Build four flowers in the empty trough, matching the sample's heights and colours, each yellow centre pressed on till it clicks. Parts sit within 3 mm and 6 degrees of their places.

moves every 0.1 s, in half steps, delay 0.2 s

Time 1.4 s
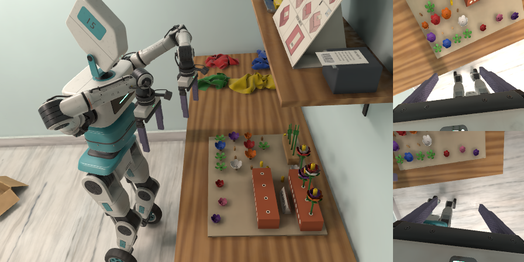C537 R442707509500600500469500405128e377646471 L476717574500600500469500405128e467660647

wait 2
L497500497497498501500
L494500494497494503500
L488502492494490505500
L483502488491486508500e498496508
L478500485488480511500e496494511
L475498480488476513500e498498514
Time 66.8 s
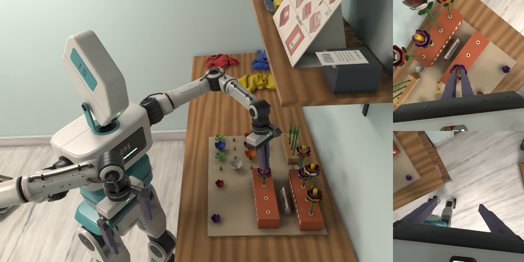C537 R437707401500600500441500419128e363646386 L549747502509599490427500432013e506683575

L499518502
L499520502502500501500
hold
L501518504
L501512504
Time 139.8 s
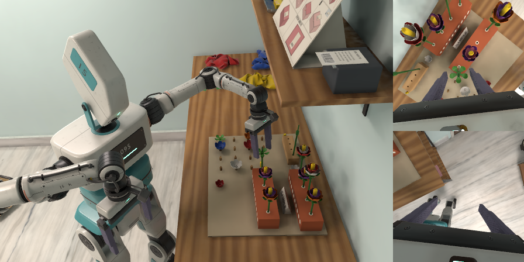C537 R437707401500600500441500419128e363646386 L550743520510599490426500432068e500687587

L499454510
L497452522
L496478547
L493512569
L491536587
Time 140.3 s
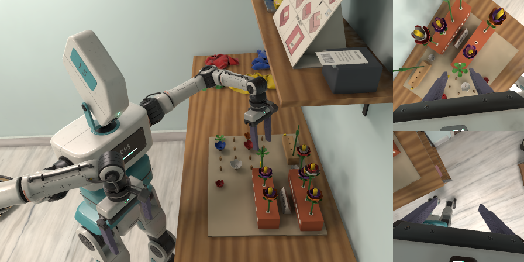C537 R437707401500600500441500419128e363646386 L549733523510599490426500432068e499686588

L490546593
L489552595
L490556593
L491562589
L491564587e445534535
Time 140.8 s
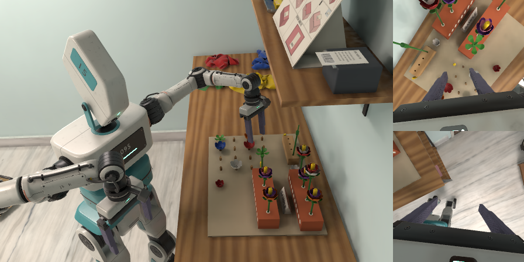C537 R437707401500600500441500419128e363646386 L547744548510599489426500432068e487695602

L492566586e449534530
L491568581e450528526
L492570573e458520520
L494568559e469516513
L497554535
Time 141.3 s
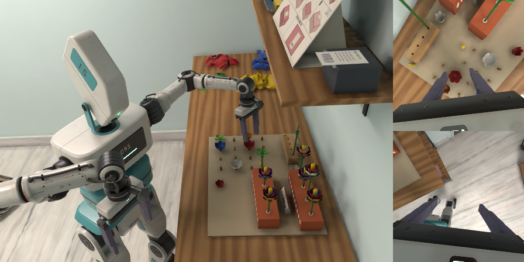C537 R437707401500600500441500419128e363646386 L544762571509599489426500432068e472703611

L500538513
L499522504
hold
hold
hold
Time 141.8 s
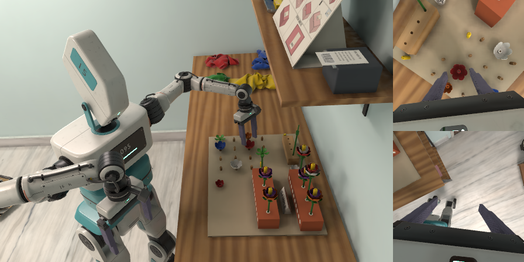C537 R437707401500600500441500419128e363646386 L543773577509599490426500432068e468705613

hold
L500510500
L500522500
L500528500
L500524500
L500514500
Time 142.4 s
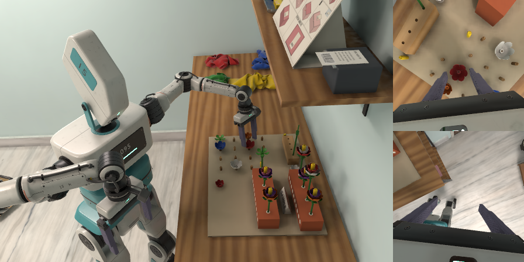C537 R437707401500600500441500419128e363646386 L543775577510599490426500432068e468705613

hold
hold
L500498500500500500486
L500500500
hold
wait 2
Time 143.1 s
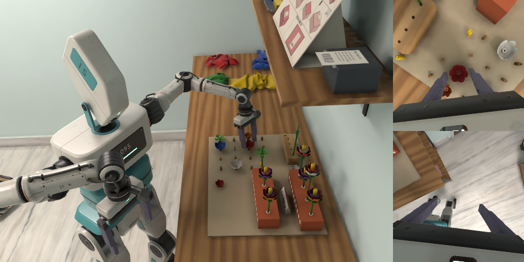C537 R437707401500600500441500419128e363646386 L543779577509599490426500432068e468705613

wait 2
L503500499500500500497
hold
L500500500
hold
L500498500
L500486500
L500470500
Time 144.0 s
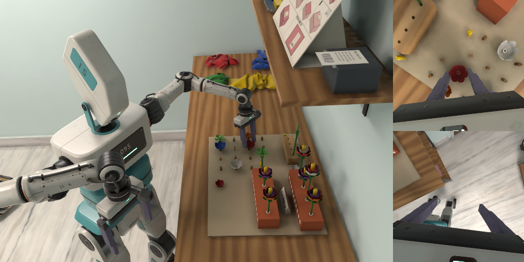C537 R437707401500600500441500419128e363646386 L543779577509599490426500432056e468705613

L499450497
L501434490e503504499
L503428465e519498491
L507426439e536484484
L508426421e546474479
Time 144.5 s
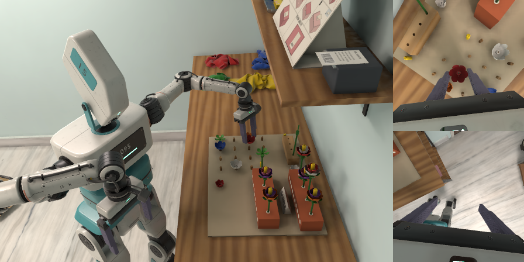C537 R437707401500600500441500419128e363646386 L543768576510599490426500432056e468705613

L508430414e553474471
L508430414
L510428415
L508430414
L509430413
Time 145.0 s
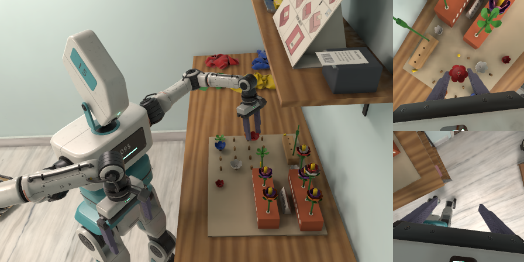C537 R437707401500600500441500419128e363646386 L545751558510599490427500432056e480699607

L509430413
L510432415
L509450417
L508474423
L504502447
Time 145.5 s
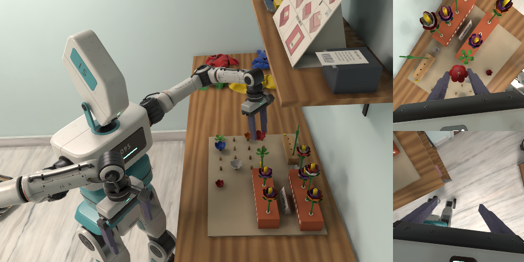C537 R437707401500600500441500419128e363646386 L548731535509599490427500432056e495687593

L504518474
L502518492
hold
hold
hold
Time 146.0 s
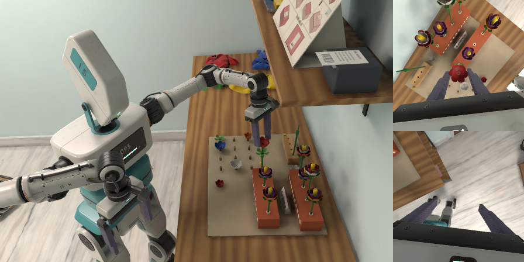C537 R437707401500600500441500419128e363646386 L549729521509599490427500432056e501684585

L498502499
L498506499
L498508499
L499510502
L499510502
